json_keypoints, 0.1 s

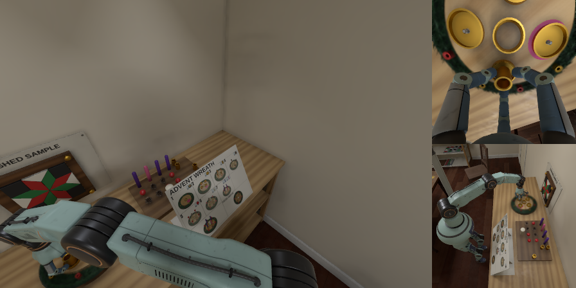R 586 369 72, 3 -1 -100, -92 -39 -2, 32, tips 0 -23 147, 21 12 147, -21 12 146. Base. Camera 30 148 782, 56 -57 -60, -71 -70 0
{"arm": {"points": [582.6, 369.4, 191.9, 610.1, 379.0, 72.5, 561.9, 358.5, 71.3], "thumb": [0.0, -23.4, 146.7], "index": [21.2, 12.2, 146.7], "middle": [-21.3, 12.3, 146.2]}, "base": [0.0, 0.0, 0.000]}

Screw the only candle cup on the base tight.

{"arm": {"points": [582.5, 369.5, 191.7, 607.1, 375.2, 72.3, 564.5, 361.8, 71.2], "thumb": [0.0, -19.6, 146.7], "index": [16.7, 9.2, 146.7], "middle": [-17.8, 10.3, 146.2]}}
